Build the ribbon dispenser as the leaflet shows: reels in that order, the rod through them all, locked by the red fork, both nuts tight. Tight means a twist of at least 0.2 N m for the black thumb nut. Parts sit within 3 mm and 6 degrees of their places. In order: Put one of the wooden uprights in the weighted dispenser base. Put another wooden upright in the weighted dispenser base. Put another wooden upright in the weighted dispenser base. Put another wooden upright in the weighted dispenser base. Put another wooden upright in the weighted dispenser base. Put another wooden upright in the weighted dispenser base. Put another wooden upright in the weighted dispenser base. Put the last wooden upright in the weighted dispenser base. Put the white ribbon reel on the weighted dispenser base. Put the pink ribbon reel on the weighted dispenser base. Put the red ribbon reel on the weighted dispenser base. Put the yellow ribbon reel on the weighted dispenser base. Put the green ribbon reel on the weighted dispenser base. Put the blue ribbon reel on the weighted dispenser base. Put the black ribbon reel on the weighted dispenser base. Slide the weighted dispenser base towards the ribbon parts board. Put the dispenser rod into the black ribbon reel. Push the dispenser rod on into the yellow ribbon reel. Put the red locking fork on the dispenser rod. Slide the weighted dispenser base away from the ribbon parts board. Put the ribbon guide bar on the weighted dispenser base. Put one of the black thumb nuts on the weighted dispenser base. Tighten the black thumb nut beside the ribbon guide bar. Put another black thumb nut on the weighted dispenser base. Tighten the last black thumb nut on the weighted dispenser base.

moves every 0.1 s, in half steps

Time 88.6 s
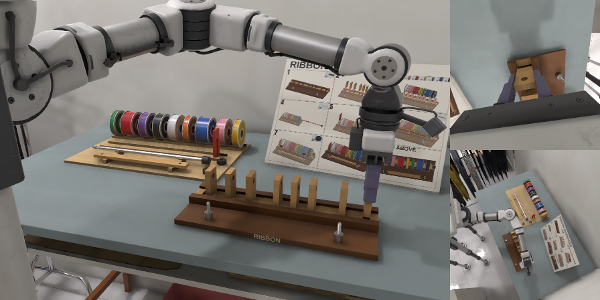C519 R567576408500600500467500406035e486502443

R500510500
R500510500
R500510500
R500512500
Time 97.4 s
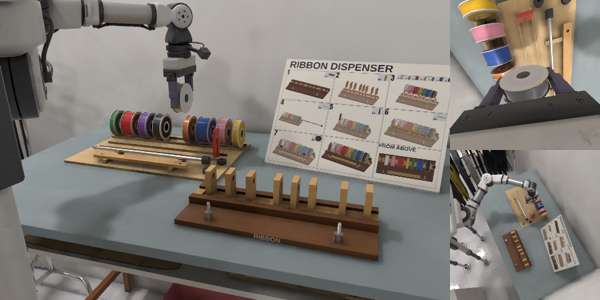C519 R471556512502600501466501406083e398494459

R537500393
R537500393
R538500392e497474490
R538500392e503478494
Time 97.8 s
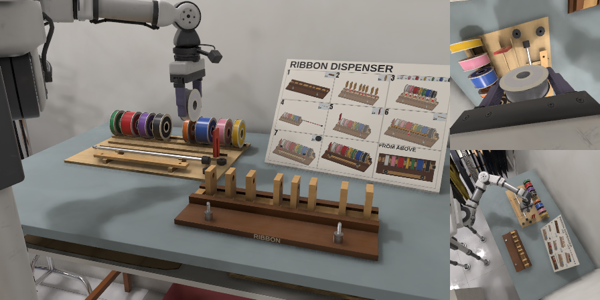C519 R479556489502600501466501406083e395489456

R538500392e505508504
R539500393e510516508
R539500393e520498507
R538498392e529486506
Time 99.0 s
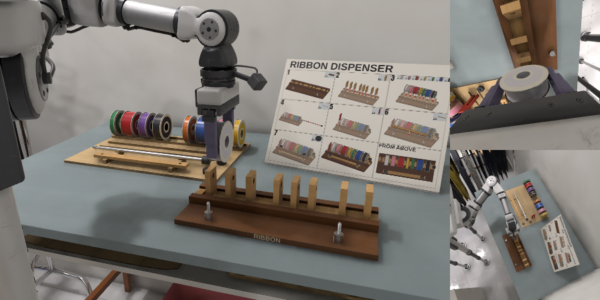C519 R498563433501600500466500406083e414492462

R500514500
hold
R500502500
hold
hold
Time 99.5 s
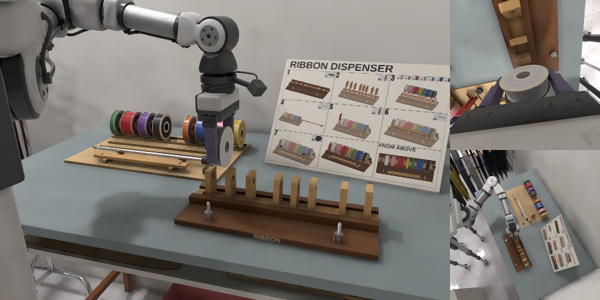C519 R498565433502600500466500406083e414493462

hold
R497512499
R497526499501502502500
R497540499
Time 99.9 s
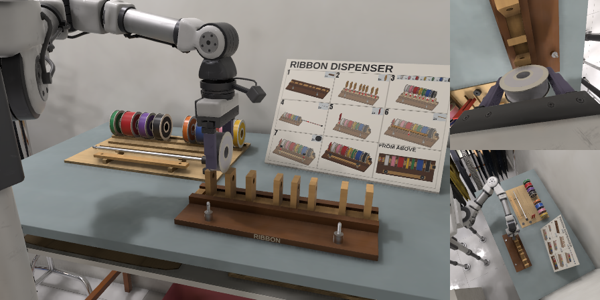C519 R498569433501600500465500406083e414494462

R500546500
R499550498
R499550498
R500540500
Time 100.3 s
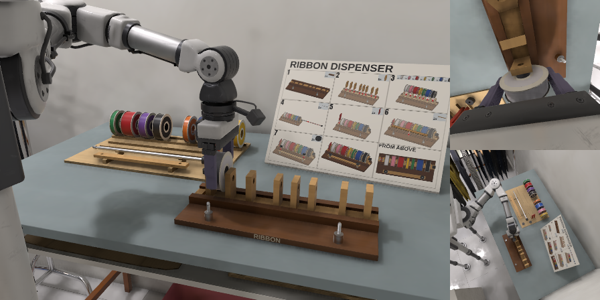C519 R498579433501600500466500406083e416499464

R500526500
hold
R500502500
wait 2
R500502500500500500521
hold
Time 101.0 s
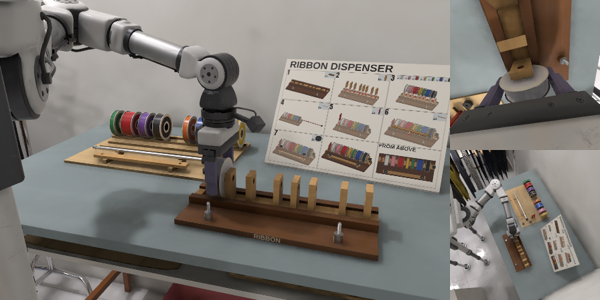C519 R498581433501600500466500406083e417500464

hold
hold
hold
hold
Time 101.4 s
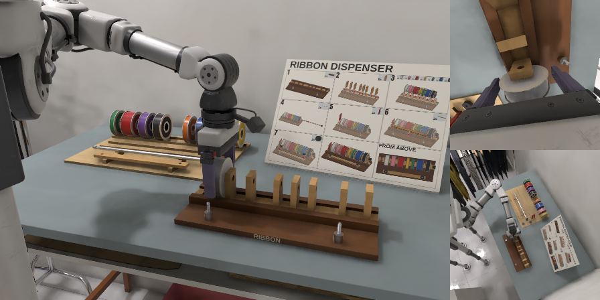C519 R498582433501600500466500406104e417501464

R500488500
R500470500
R499446503
R501420509
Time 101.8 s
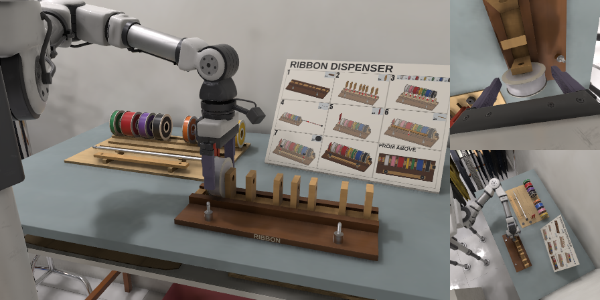C519 R498575433501600500466500406104e416497463

R500416532
R501434564
R501460592
R503484607
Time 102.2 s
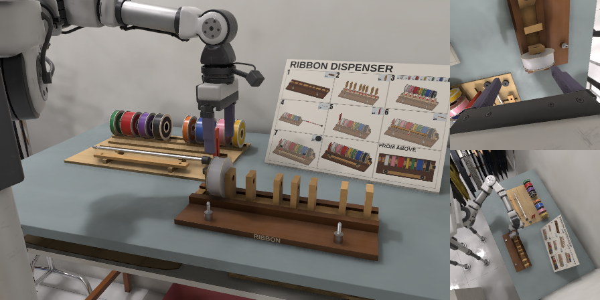C519 R498561445501600500465500406104e410492461

R501498613
R501502613502498499500
R501502613
R500502611
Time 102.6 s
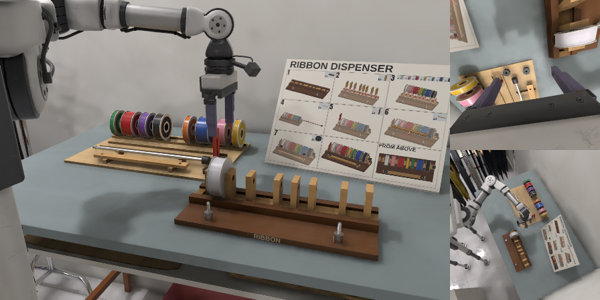C519 R498560469502600500466501406104e409495462

R502502610
R503502612
R501502613
R503502612
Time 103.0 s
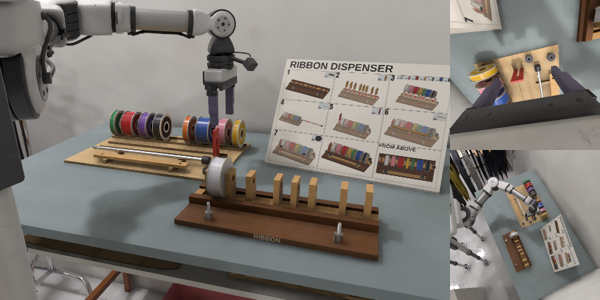C519 R499561490502600500466501406104e413499463

R503502612
R503502612
R503508605
R502520587
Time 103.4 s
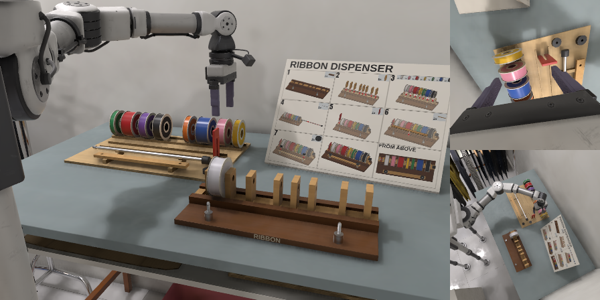C519 R499561517502600500466501406104e425503465

R502530559
R502534527
R502528508
R502518499
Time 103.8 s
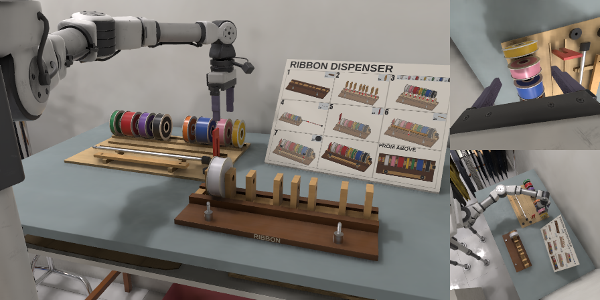C519 R499567525502600500466501406104e430508466

R502510499
hold
R500502500
hold
hold
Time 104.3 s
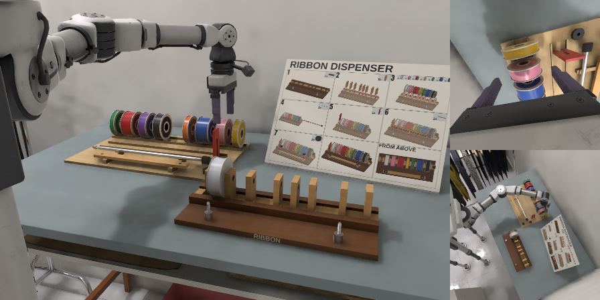C519 R499569525502600501466502406104e430508466

hold
R500512500
R500526500
R500538500498500501500
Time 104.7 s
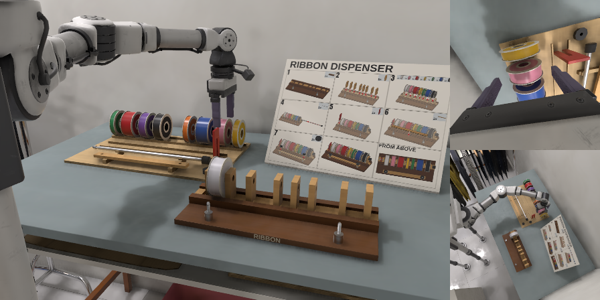C519 R499572525502600501466501406104e430510466

R500540500
R500542500
R500542500
R500538500
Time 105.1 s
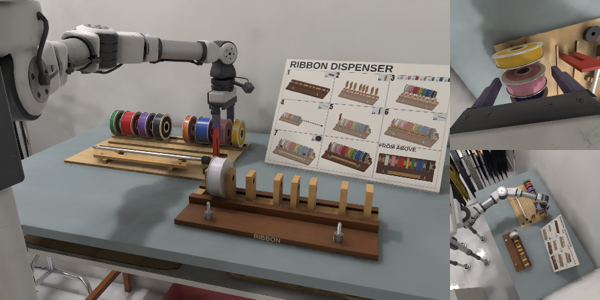C519 R499581525502600500466501406104e431514466

R500530500
R500516500
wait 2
R500498500500500500474
hold
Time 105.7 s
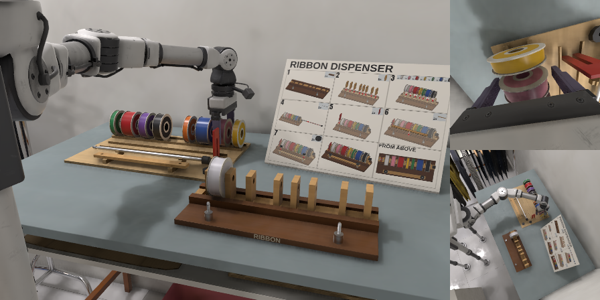C519 R499584525502600500466501406104e431516466

R500500500
hold
hold
hold
R500498500
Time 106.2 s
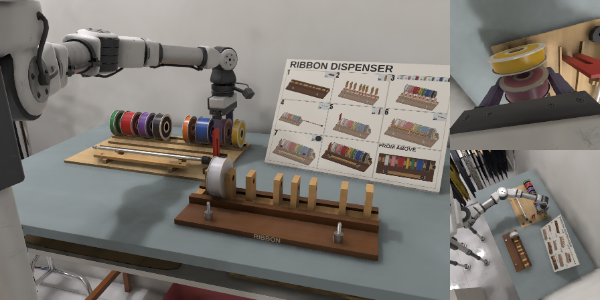C519 R499584525502600500466501406083e431516466

R500482500500500500494
R500460500
R500430500
R500408496
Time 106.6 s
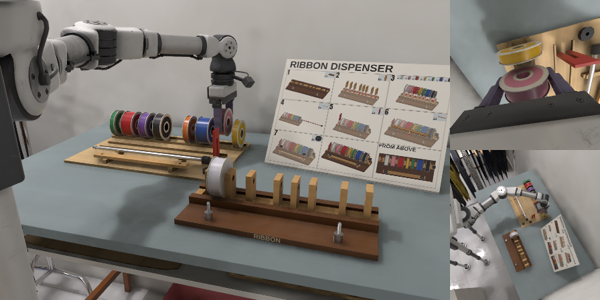C519 R499574525502600500466501406083e430512466

R503402477
R506410455
R508438426
R508466403
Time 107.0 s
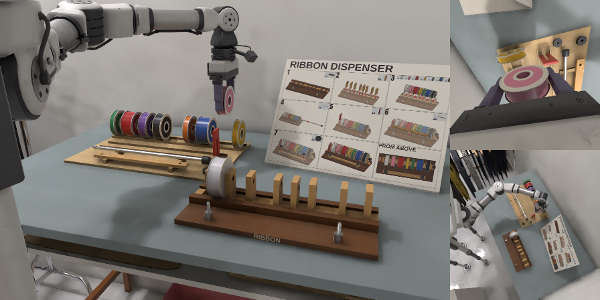C519 R500558513502600501466501406083e425501465

R509488393
R510496390
R511500389
R511500389
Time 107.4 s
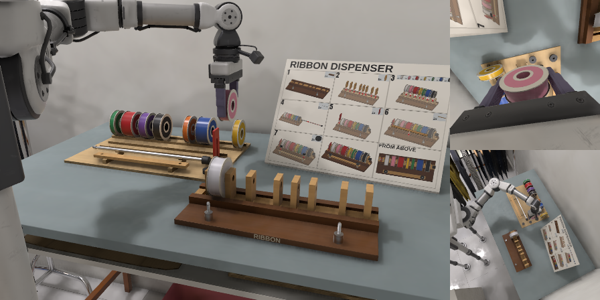C519 R503557489501600501466501406083e417497463

R511500389
R510500387
R511500389
R511500389
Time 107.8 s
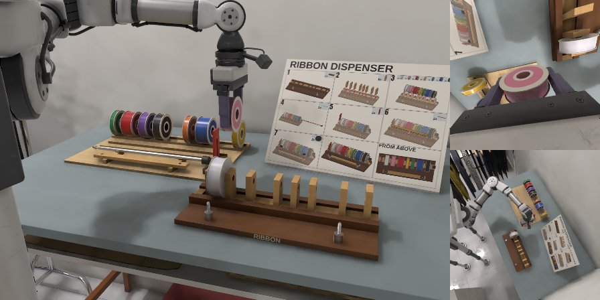C519 R504557468501600500466501406083e415493462

R511500389
R511500389
R511498389
R511500392500502500500
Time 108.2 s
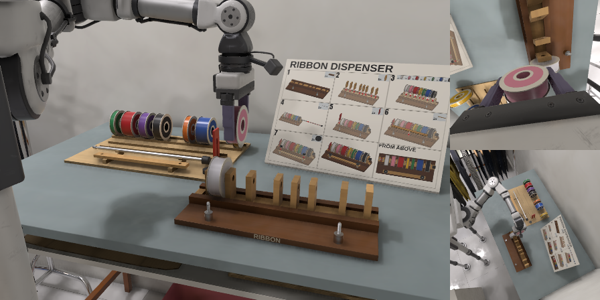C519 R507557441501600500466501406083e419490462

R509516409
R508530430
R504536463
R500532488
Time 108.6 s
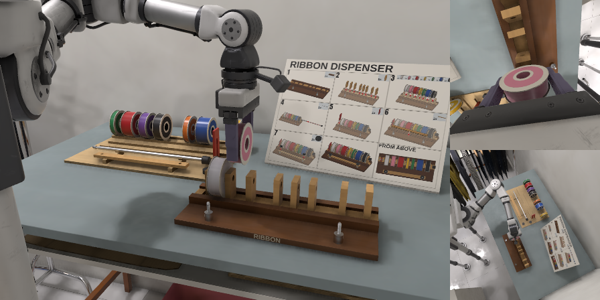C519 R508563429501600500466501406083e426489462

R500522500
R500512500
hold
R500502500
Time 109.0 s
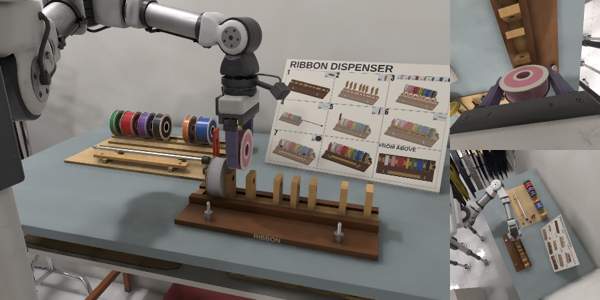C519 R508565429501600500466500406083e426491462

hold
hold
hold
R500512500
R500526500500498500500
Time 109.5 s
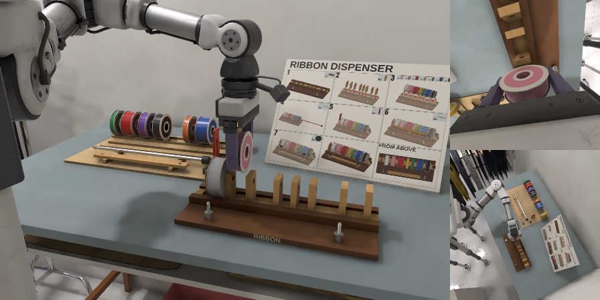C519 R508566429501600500466500406083e426492463

R500540500
R500546500
R499548498
R499546498
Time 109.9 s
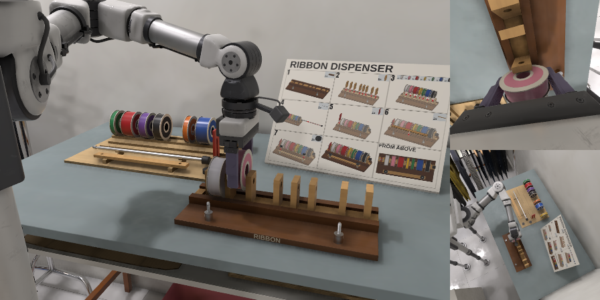C519 R508577429501600500466500406083e428496464

R500536500
R500524500
R500512500
hold
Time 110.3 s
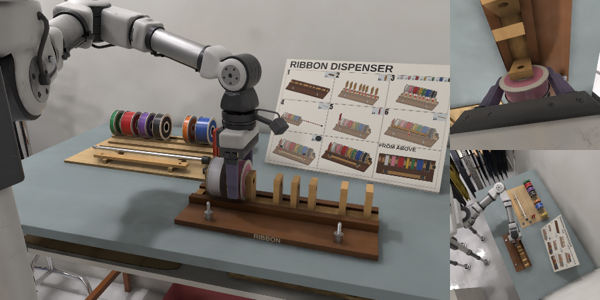C519 R508581429501600500466500406083e429499464

hold
R500500500
hold
hold
hold
R500500500500500500521
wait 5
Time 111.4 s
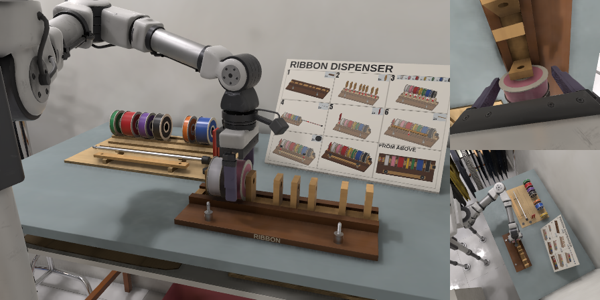C519 R508581429501600500466500406104e429499464

R500494500
R500476500
R498454501
R499426505
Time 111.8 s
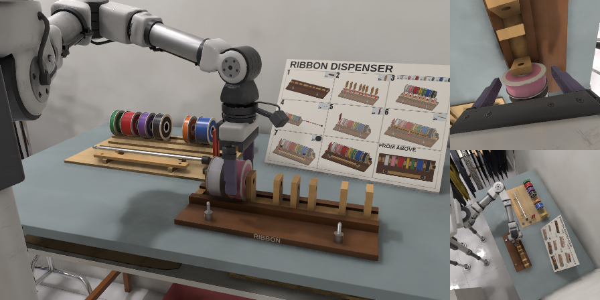C519 R508576429501600500466501406104e428496464

R490416518
R471428545
R453452570502500499500
R443476585
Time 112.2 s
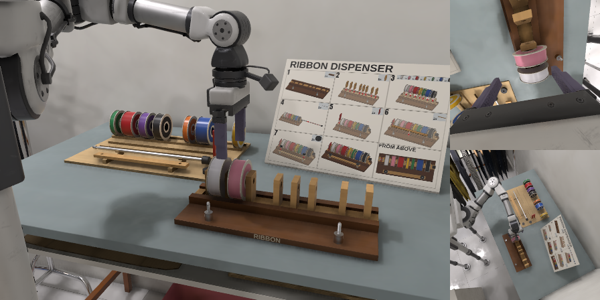C519 R502562438502600501466501406104e416489461

R437494590
R438500592
R438502592502500499500
R438502592
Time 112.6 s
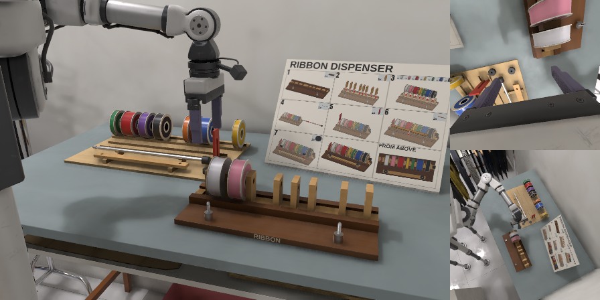C519 R489561457502600501466502406104e399492458

R437502590503500501500
R438500592503500501500
R438500592
R438502592502500499500
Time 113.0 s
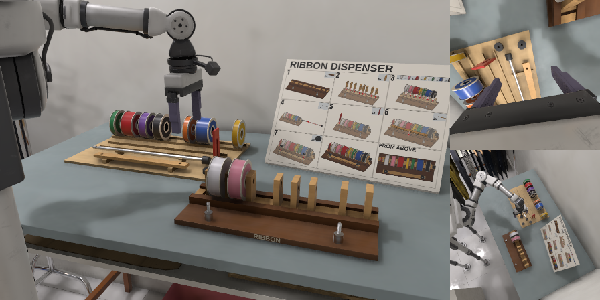C519 R476561477503600503466503406104e388494454

R437502590
R437500590503500501500
R437500590
R438500592503500498500
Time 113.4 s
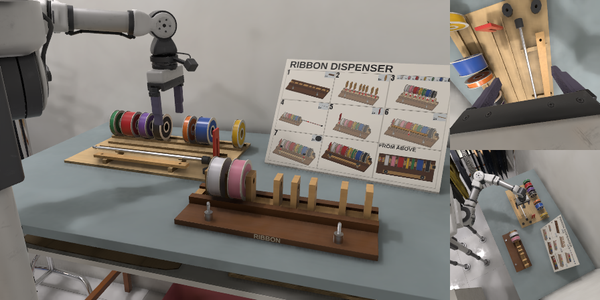C519 R462561497503600504466505406104e382497452

R438502592
R438502592
R440502591503498501500
R440500591
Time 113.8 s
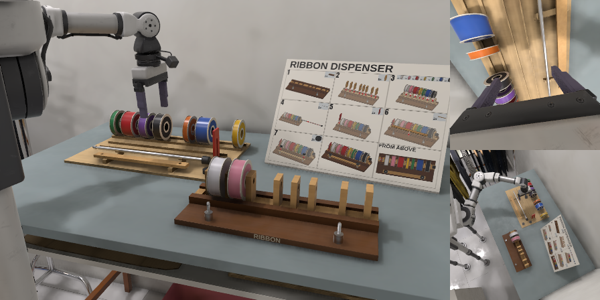C519 R449561516504600505466506406104e381500452

R439500589503500501500
R439500589
R440502591502500499500
R438500592503500498500
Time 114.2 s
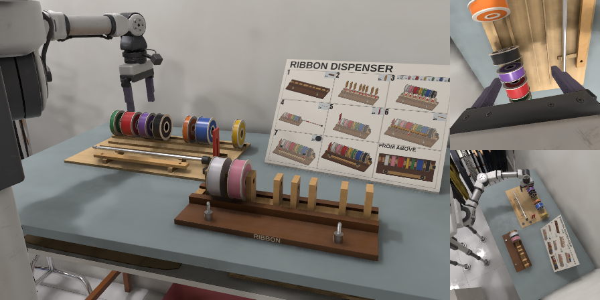C519 R435561536505600506466507406104e386504456

R444506586
R454520571503500501500
R469530550
R485532525
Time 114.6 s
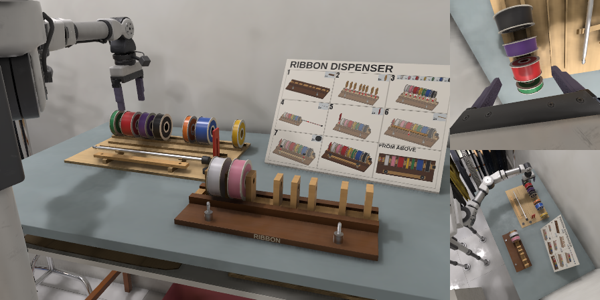C519 R425564551506600507466509406104e396509461

R498528508
R503518501
R503510498
R502504499
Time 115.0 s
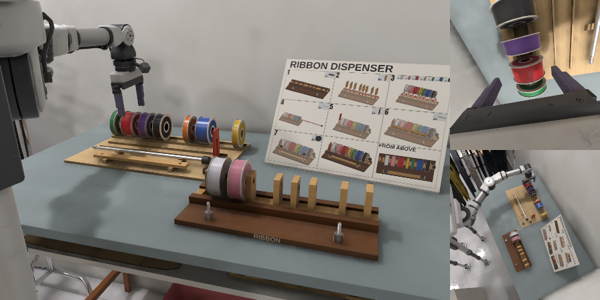C519 R424569552505600508466509406104e397511461

R500502500
hold
hold
R498512497503500501500
R496524493
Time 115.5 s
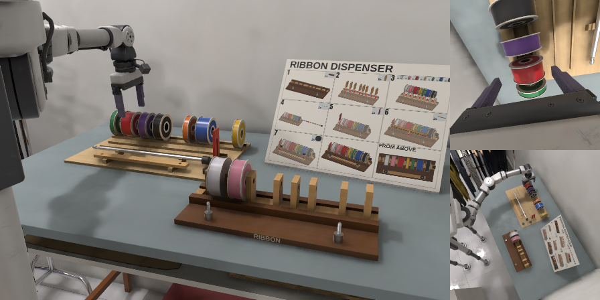C519 R424569552505600508467509406104e396511461

R495534496503500501500
R500540500
R502544503
R502544503
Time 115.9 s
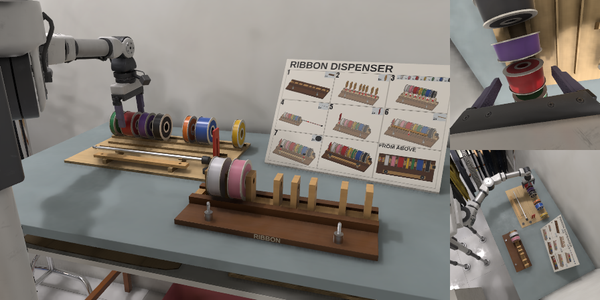C519 R424577551505599510466511406104e394515460

R502538503
R501530502
R500516500
hold
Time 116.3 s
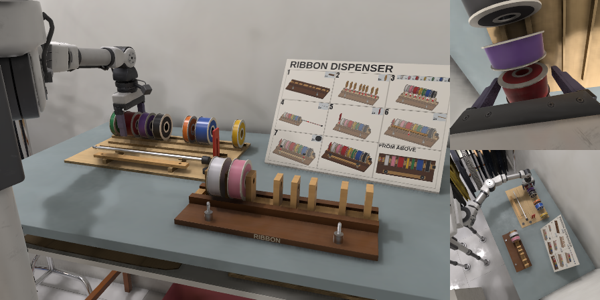C519 R424584552505599510466511406104e395519461

hold
R500500500500500500474
hold
hold
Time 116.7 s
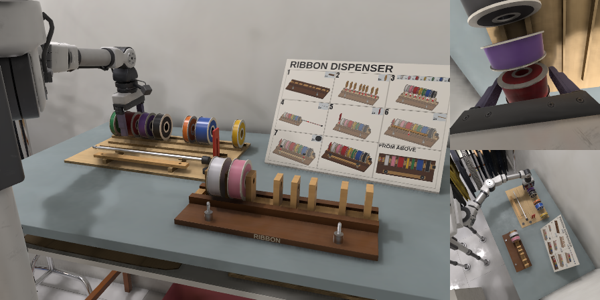C519 R424584552505599510467511406094e395519461

hold
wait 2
R500496500
R500480500
R498458501
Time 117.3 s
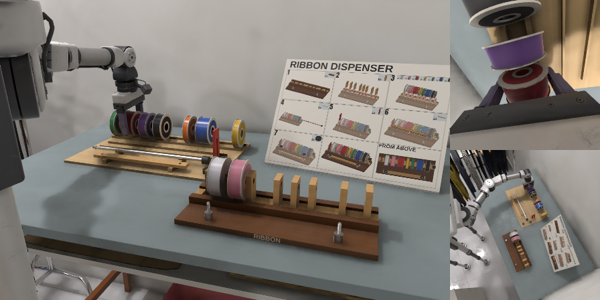C519 R424583552505599510467511406083e395518461

R500430500
R503408498
R517400481
R531410461
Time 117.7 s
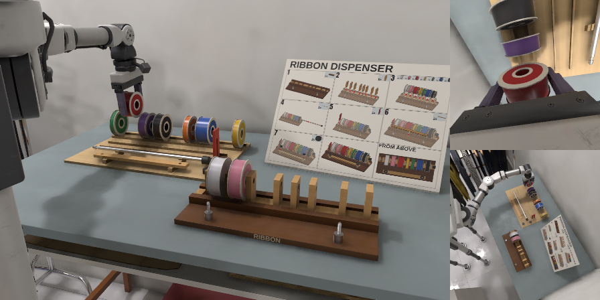C519 R425565550505599510466511406083e394509460

R547440438498498501500
R560468421
R567490412497500499500
R567496409
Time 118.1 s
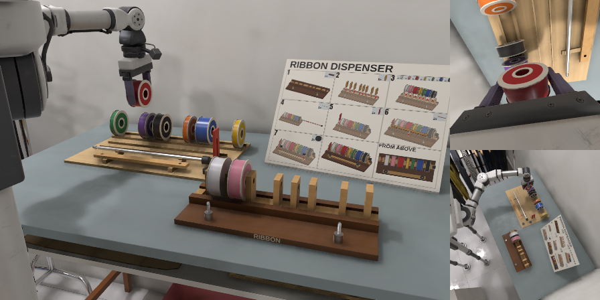C519 R437557535504599509467510406083e386501455

R567500409496500500500
R569500408
R569500408
R569500408497500499500
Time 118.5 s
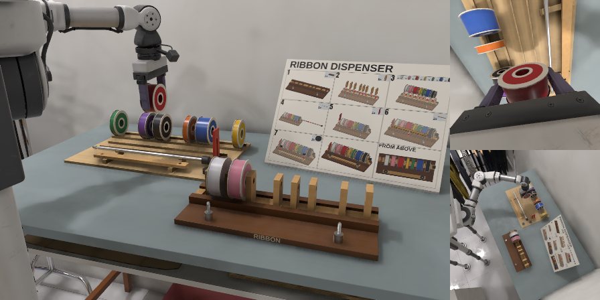C519 R452557515503600508467508406083e382497452

R570500410
R570500410497500499500
R570500410496502500500
R568498411
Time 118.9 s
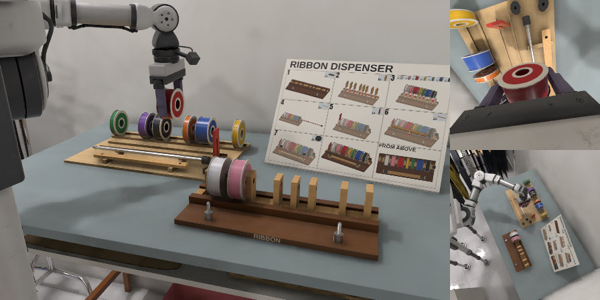C519 R467557496503600506466506406083e385494453

R567498409
R567498409
R568500411497500499500
R568500411496500500500
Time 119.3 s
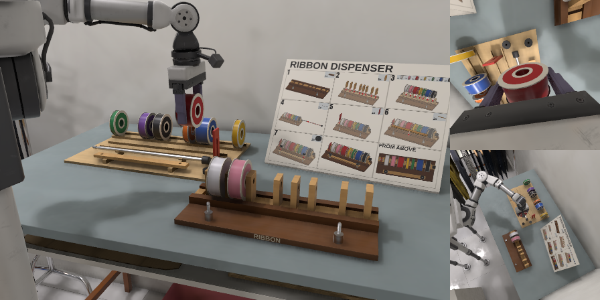C519 R479557479503600505466506406083e392491455

R567498409
R567498409498500501500
R568498411
R568500411497500499500
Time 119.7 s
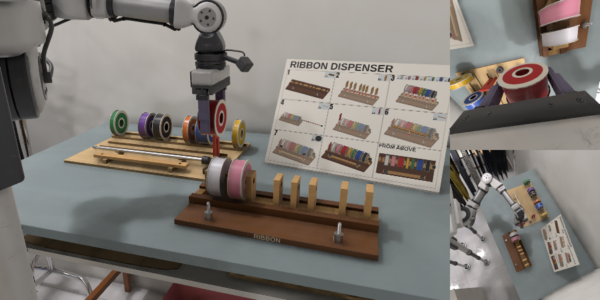C519 R494557459502600503466503406083e406488459

R567500409
R567500409498500501500
R568498411498500501500e591518514
R567502412e592538515
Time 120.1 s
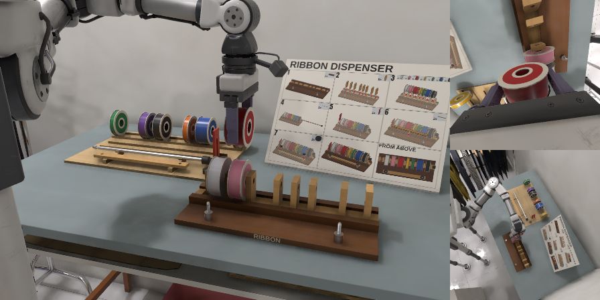C519 R510557438501600502466502406083e424488461

R558516424497500499500
R544528441
R525534467
R509532488
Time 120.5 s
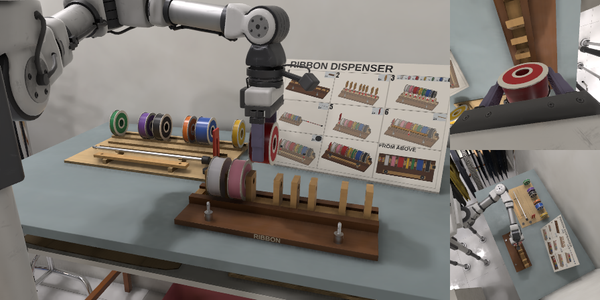C519 R520562425501600501466501406083e439493462

R499524498
R498512501
R500504500
R500502500
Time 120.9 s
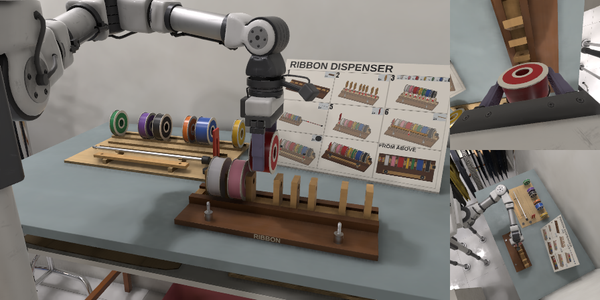C519 R520565425501600500466501406083e439495463

hold
hold
hold
R500512500500502500500
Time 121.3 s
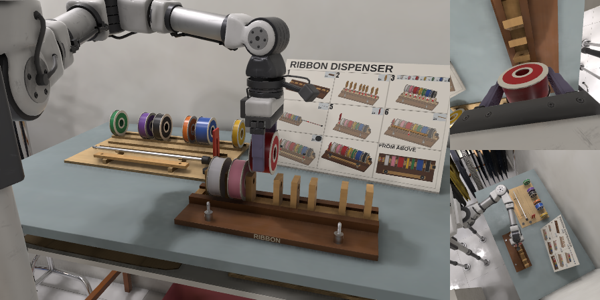C519 R520566425501600500466501406083e439495463

R501526502
R502540499
R502548499
R500550500
